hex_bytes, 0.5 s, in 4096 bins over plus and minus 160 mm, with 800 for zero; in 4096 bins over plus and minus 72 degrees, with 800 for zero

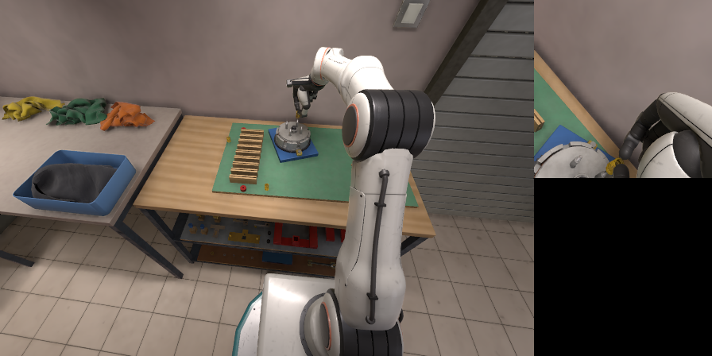R 139 542 790, 1 100 2, -19 -1 98, 1, tips 24 50 155, 26 81 157, 10 63 94, -14 59 84, -31 58 76. Base. Head 5 52. Camera 1466, 0 78 62, 100 0 0

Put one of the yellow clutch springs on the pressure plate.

7F27FC8C78027FF7F1FF0800800800800800800800800800800800800800800800800800800800800
